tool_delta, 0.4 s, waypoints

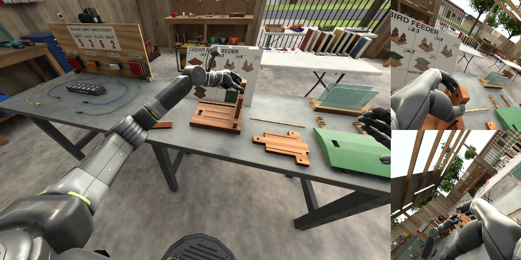R 354 199 177, -89 -11 44, 45 -19 87, 96, tips 15 -12 123, 21 106 124, 4 106 125, -13 107 122, -28 104 102. L 189 285 542, 86 46 -22, -24 0 -97, 32, tips 15 -24 124, 24 -71 125, 6 -71 125, -10 -43 56, -22 -42 51. Base. Head 16 40. Camera 480, -2 71 70, 100 3 0

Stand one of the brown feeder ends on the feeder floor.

R500501500500500500500 L499500500500500499506t500503500i500498500m500498500r500500500l500500500 B500500500
